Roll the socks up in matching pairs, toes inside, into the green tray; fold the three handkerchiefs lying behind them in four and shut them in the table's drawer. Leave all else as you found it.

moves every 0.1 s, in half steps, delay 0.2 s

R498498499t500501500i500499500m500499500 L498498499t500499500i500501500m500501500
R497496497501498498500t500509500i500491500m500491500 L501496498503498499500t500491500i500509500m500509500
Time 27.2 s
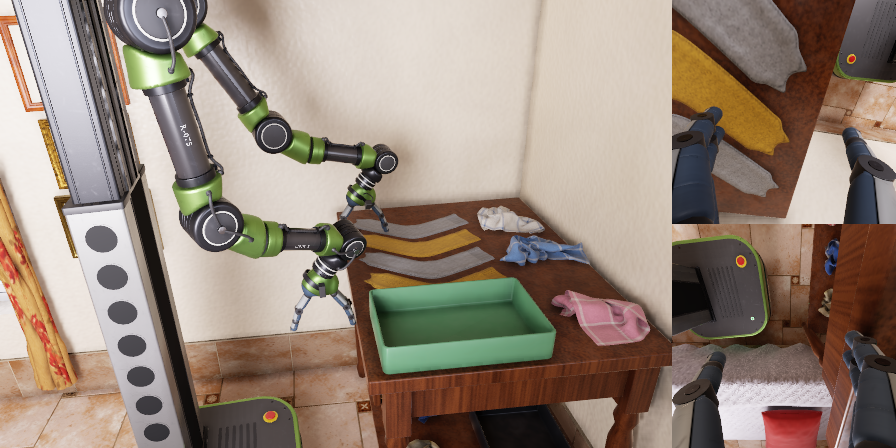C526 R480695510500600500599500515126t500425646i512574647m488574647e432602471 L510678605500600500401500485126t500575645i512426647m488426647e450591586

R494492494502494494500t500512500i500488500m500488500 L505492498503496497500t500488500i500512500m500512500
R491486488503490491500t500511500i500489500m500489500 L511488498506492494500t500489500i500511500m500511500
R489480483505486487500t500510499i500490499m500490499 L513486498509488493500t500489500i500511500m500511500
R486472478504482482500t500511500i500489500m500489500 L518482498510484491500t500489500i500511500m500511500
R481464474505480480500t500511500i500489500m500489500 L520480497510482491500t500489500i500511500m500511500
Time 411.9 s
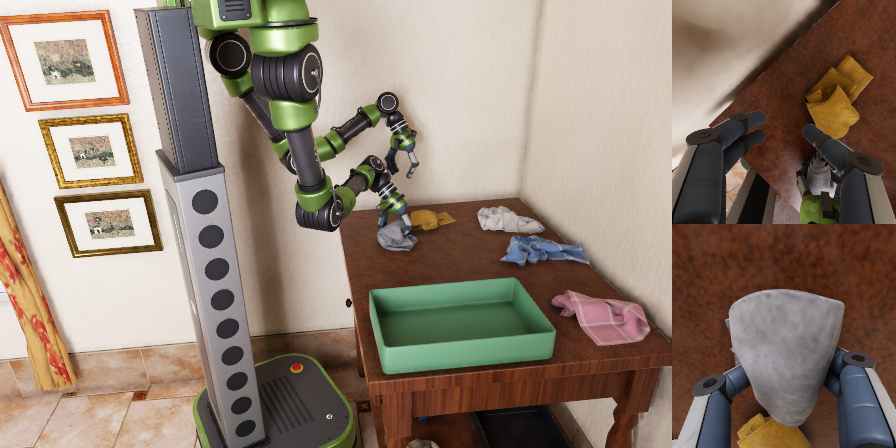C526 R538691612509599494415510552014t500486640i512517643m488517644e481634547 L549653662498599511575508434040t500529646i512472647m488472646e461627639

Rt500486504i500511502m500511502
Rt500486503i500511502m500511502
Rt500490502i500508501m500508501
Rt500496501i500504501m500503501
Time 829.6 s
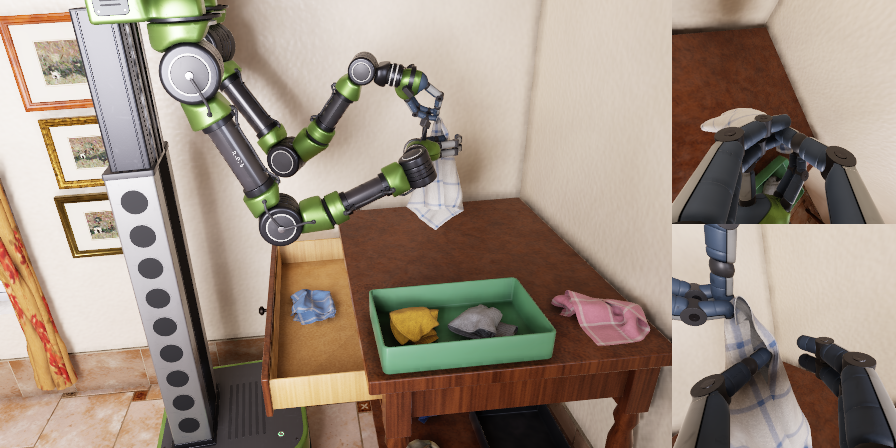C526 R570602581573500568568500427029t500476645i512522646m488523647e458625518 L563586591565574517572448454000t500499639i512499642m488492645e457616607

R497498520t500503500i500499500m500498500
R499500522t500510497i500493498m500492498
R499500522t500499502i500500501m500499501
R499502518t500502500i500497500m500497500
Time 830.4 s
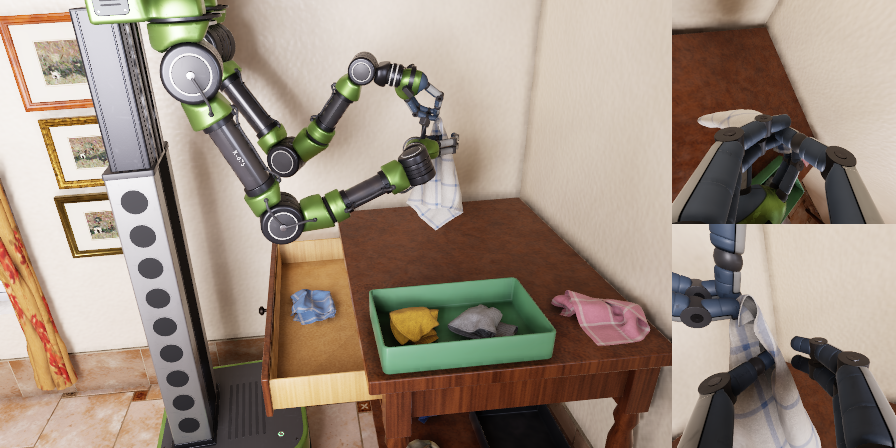C526 R570603585573500568568500427008t500488642i512514644m488513644e459625519 L563586591565574517572448454000t500499639i512499642m488492645e457616607

Rt500501500i500499500m500499500
Rt500494503i500503502m500504502
hold
hold
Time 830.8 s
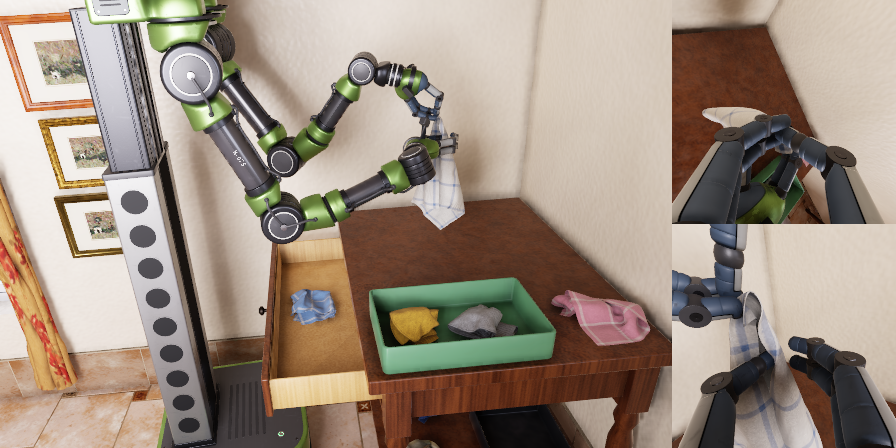C526 R570603586573500568568500427009t500487644i512513645m488513645e459625520 L563586591565574517572448454000t500499639i512499642m488492645e457616607

hold
hold
hold
hold
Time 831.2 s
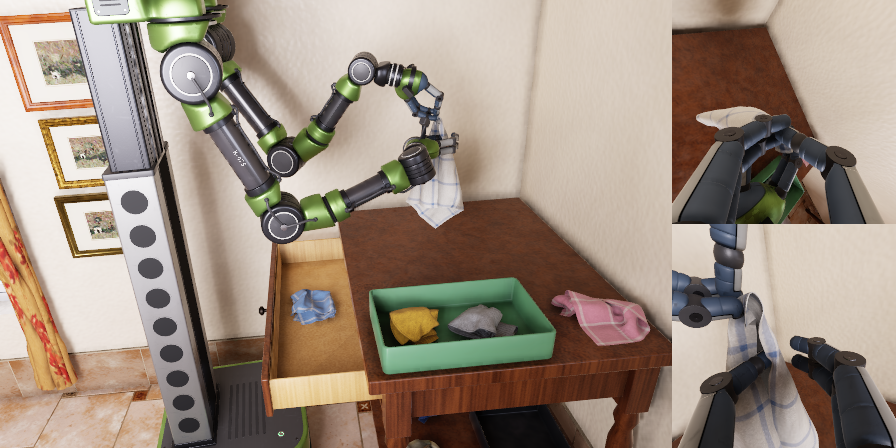C526 R570603586573500568568500427014t500484646i512515646m488515647e459625520 L563586591565574517572448454000t500499639i512499642m488492645e457616607

hold
hold
hold
R498506502
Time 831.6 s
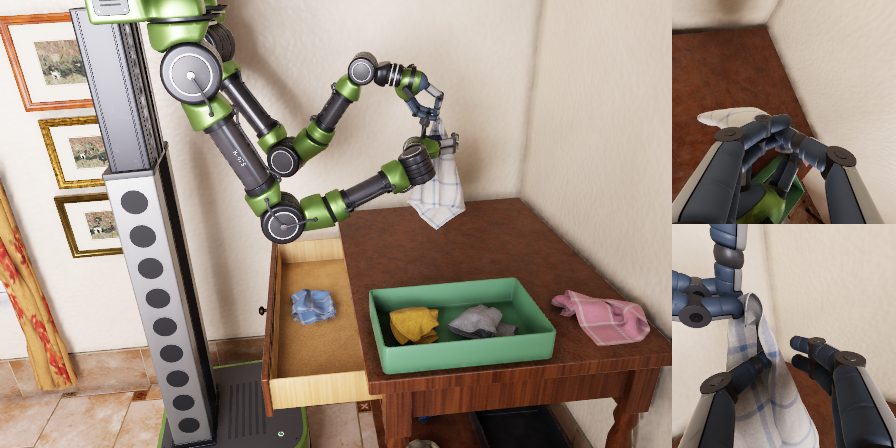C526 R570603586573500568568500427014t500484646i512515646m488515647e459625520 L563586591565574517572448454000t500499639i512499642m488492645e457616607

R498512502
R495522503
R495528503
R495534505
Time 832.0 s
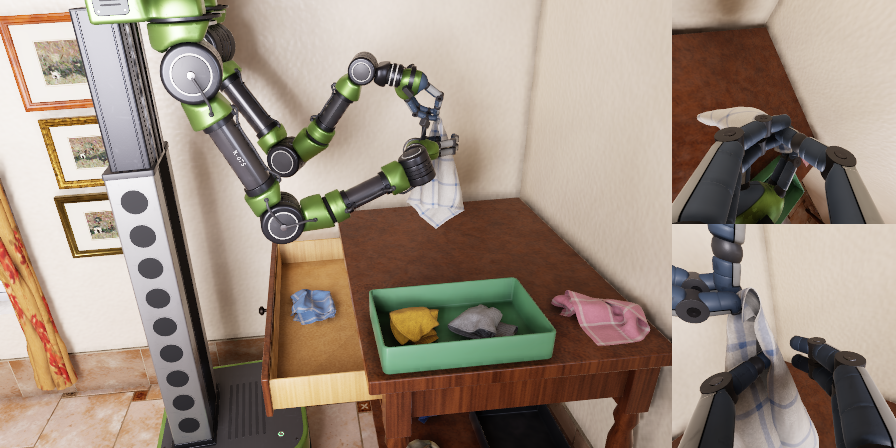C526 R570604586573500568568500427014t500484646i512515646m488515647e459625520 L563586591565574517572448454000t500499639i512499642m488492645e457616607

R495536505
R497536506
R497536504
R497536504
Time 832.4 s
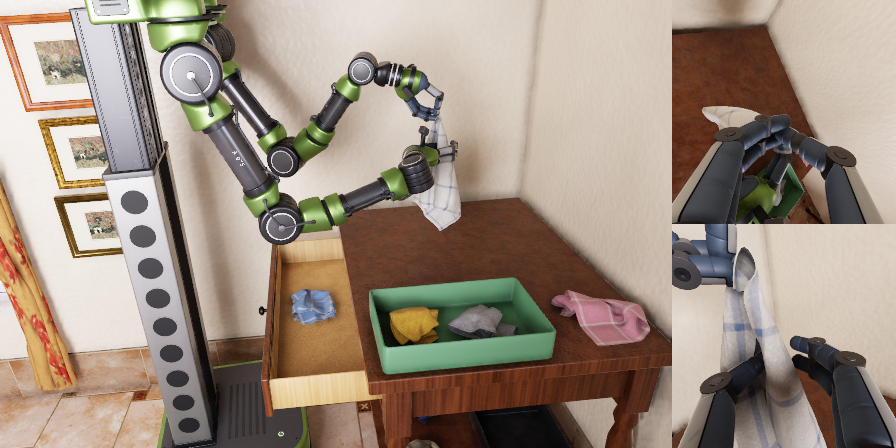C526 R570609587573500568568500427014t500484646i512515646m488515647e458625520 L563586591565574517572448454000t500499639i512499642m488492645e457616607

R495536503500500498500
R495532503
R497526504
hold
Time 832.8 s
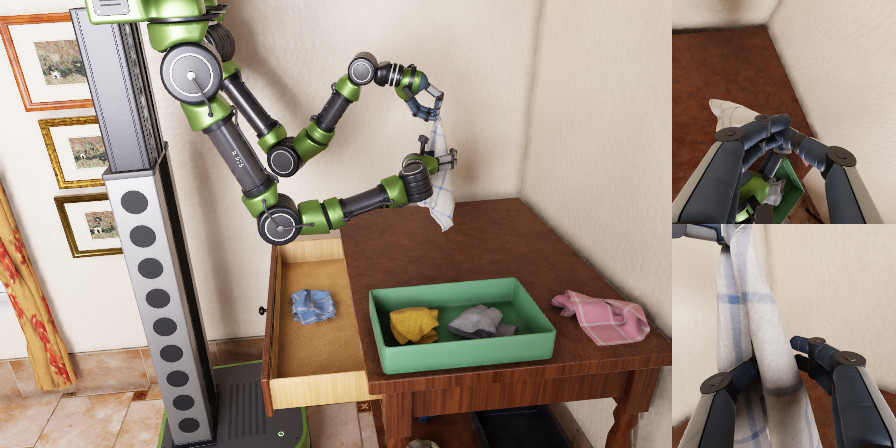C526 R570615587573500568568500427014t500484646i512515646m488515647e457626520 L563586591565574517572448454000t500499639i512499642m488492645e457616607

R498508502
hold
hold
hold
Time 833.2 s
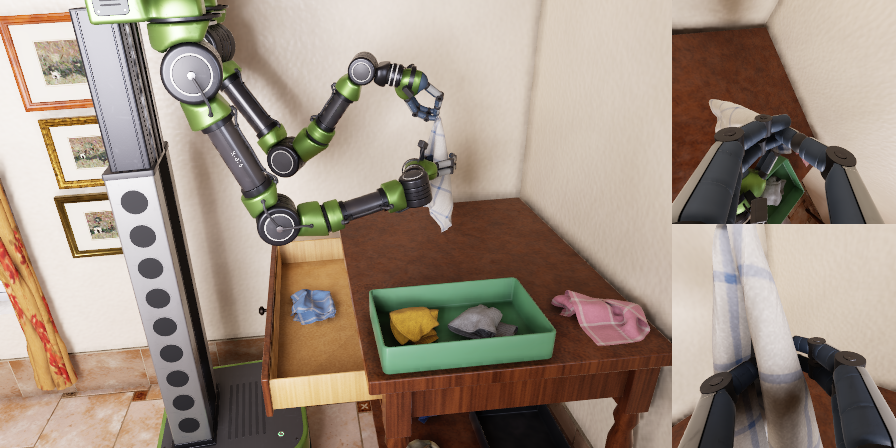C526 R570618587573500568568500427014t500484646i512515646m488515647e457626520 L563586591565574517572448454000t500499639i512499642m488492645e457616607

hold
hold
hold
hold
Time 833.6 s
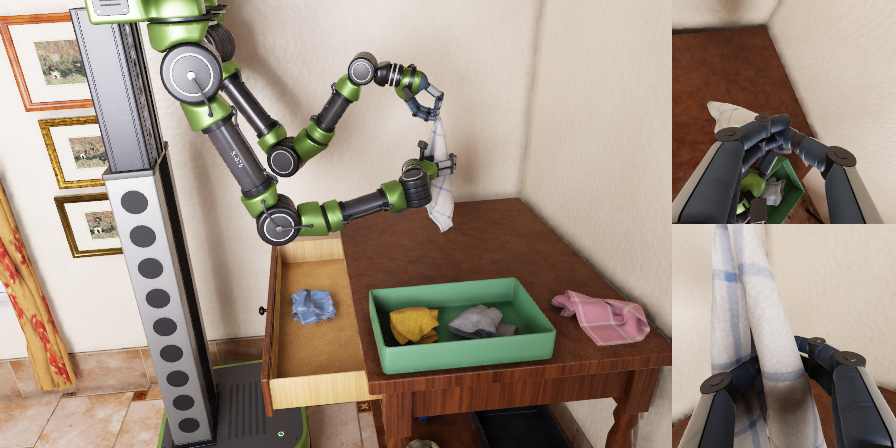C526 R570618587573500568568500427014t500484646i512515646m488515647e456626520 L563586591565574517572448454000t500499639i512499642m488492645e457616607

hold
hold
hold
hold
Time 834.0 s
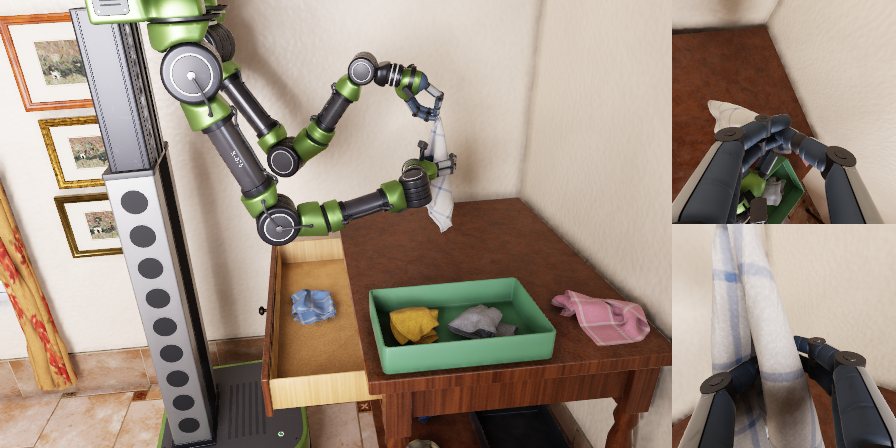C526 R570618587573500568568500427014t500484646i512515646m488515647e456626520 L563586591565574517572448454000t500499639i512499642m488492645e457616607

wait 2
R496498497
R495498495
R491498491
R488498486
R488500486
R486500484
R486500486
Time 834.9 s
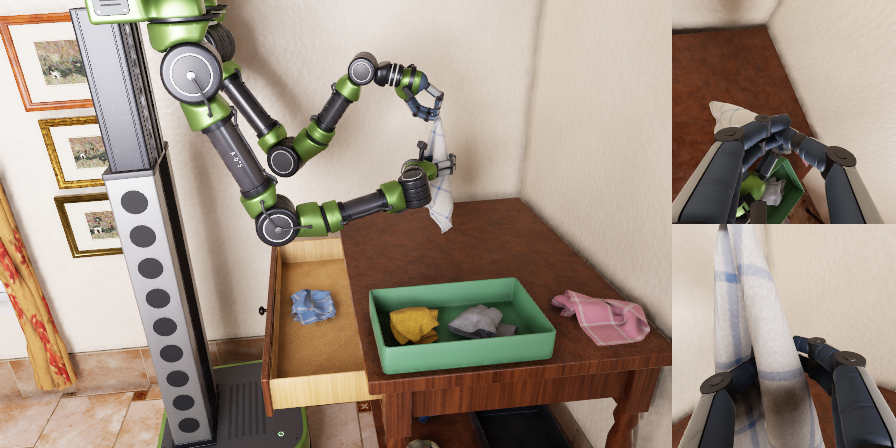C526 R569618586573500568568500427014t500484646i512515646m488515647e456626519 L563586591565574517572448454000t500499639i512499642m488492645e457616607

R488500486
R490498486498500500500
R490498488
hold
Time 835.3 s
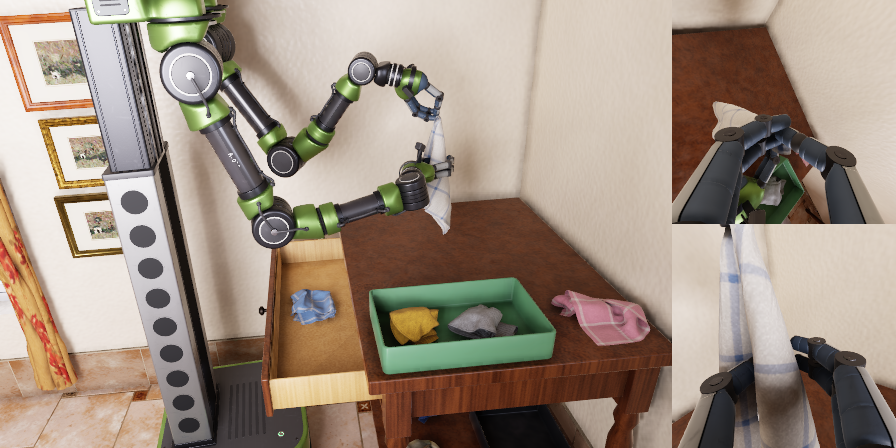C526 R567618584573500568568500427014t500484646i512515646m488515647e454627518 L563586591565574517572448454000t500499639i512499642m488492645e457616607

hold
hold
R498500500
hold
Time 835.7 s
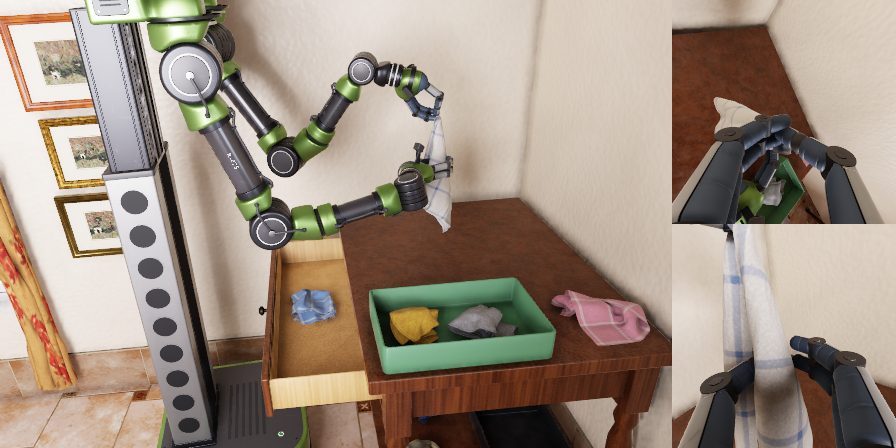C526 R567618582573500568568499427014t500484646i512515646m488515647e453627518 L563586591565574517572448454000t500499639i512499642m488492645e457616607

hold
hold
hold
hold
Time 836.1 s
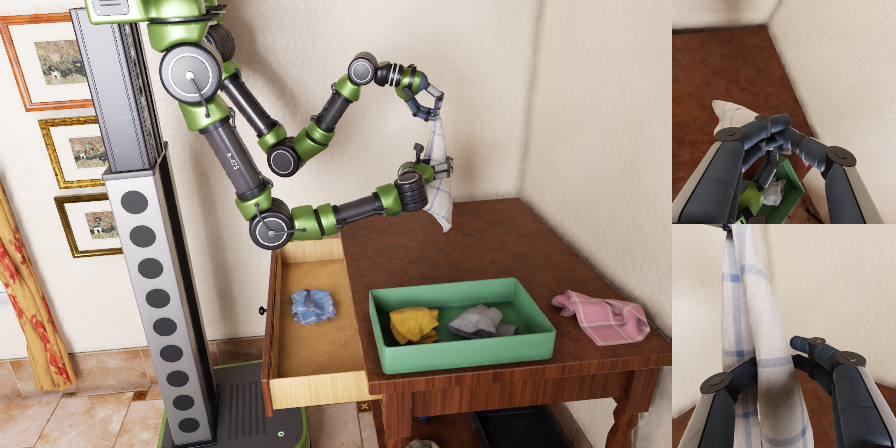C526 R567618582573500568568499427014t500484646i512515646m488515647e453627518 L563586591565574517572448454000t500499639i512499642m488492645e457616607

hold
hold
hold
hold
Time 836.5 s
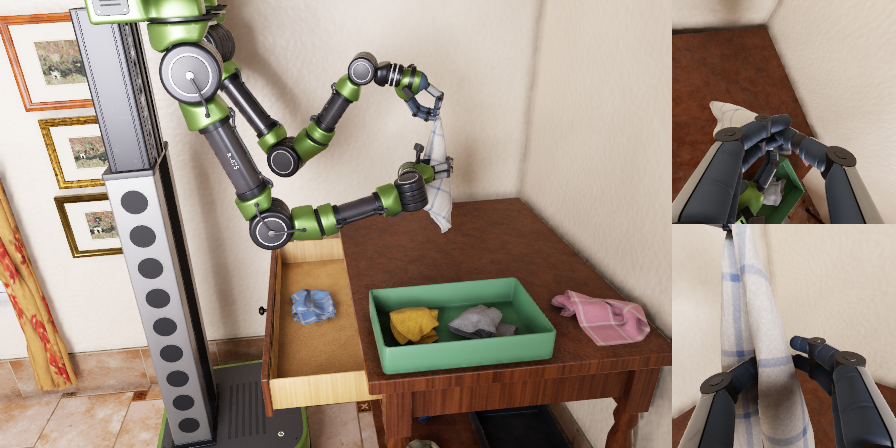C526 R567618582573500568568499427014t500484646i512515646m488515647e453627518 L563586591565574517572448454000t500499639i512499642m488492645e457616607

hold
hold
hold
hold
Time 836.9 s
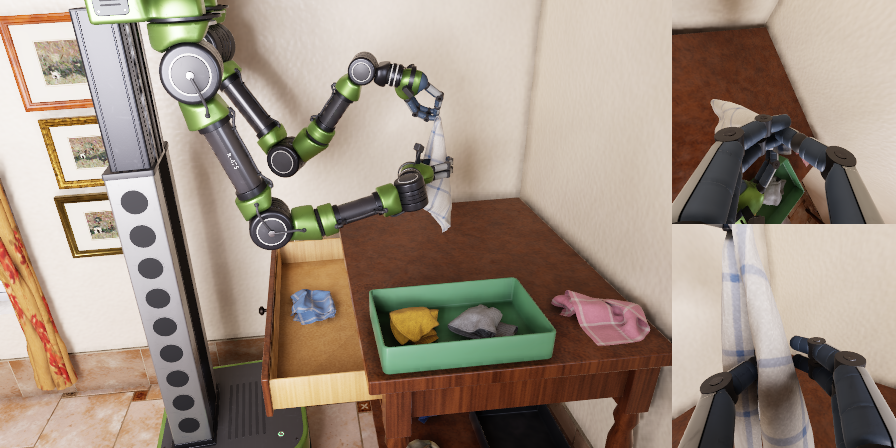C526 R567618582573500568568499427014t500484646i512515646m488515647e453627518 L563586591565574517572448454000t500499639i512499642m488492645e457616607

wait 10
R494498497
R493498493
R490498488
R486500486
R484500485502500500500
